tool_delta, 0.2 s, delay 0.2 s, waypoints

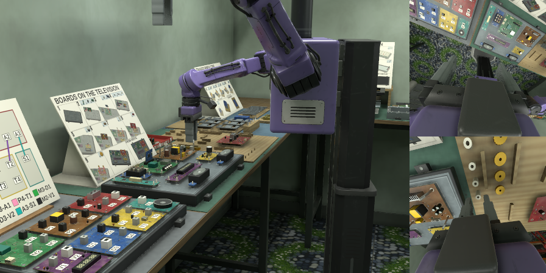R -47 407 1871, 0 100 0, 33 0 95, 28. L -107 -12 1342, 0 100 0, 13 0 99, 94. Base. Camera 1275, 0 21 98, 100 -1 0

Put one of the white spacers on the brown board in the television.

R500500510500500501500 L499500501 B500500500
